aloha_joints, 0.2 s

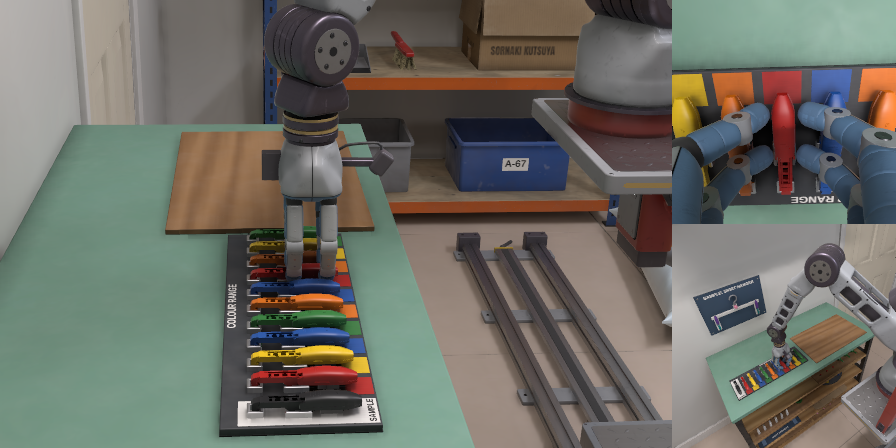R joints -32 44 107 0 29 -58, 731 283 31, 0 0 -100, 1 100 0, 20, tips 19 -18 146, 18 18 147, -18 17 147, -18 -17 147. Torso joints 434. Base. Camera 798 1325 511, -8 -92 -38, -100 8 2
[-0.552, 0.766, 1.869, 0.000, 0.508, -1.012, 0.16, 0.019, -0.018, 0.146, 0.018, 0.018, 0.147, -0.018, 0.017, 0.147, -0.018, -0.017, 0.147, 0.434, 0.000, 0.000, 0.000]

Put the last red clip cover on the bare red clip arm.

[-0.545, 0.751, 1.849, 0.026, 0.564, -1.040, 0.17, 0.019, -0.018, 0.146, 0.018, 0.020, 0.147, -0.018, 0.018, 0.147, -0.018, -0.017, 0.147, 0.434, 0.000, 0.000, 0.000]
